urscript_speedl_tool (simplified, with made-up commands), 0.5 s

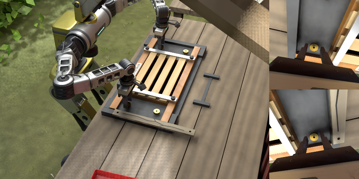R -47 1240 1319, 0 100 0, -36 0 -93, 43. L 133 1239 1790, 0 100 0, -36 0 -93, 43. Base. Camera 2130, -1 66 75, 100 1 0

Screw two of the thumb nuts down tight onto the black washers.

right: speedl(in_tool([0.000, 0.000, 0.020, 0.00, 0.00, 0.00]), a=5)
right: rq_move(156)
left: speedl(in_tool([-0.001, 0.000, 0.021, 0.00, 0.00, 0.00]), a=5)
left: rq_move(156)
set_base([0.000, 0.000, 0.000])
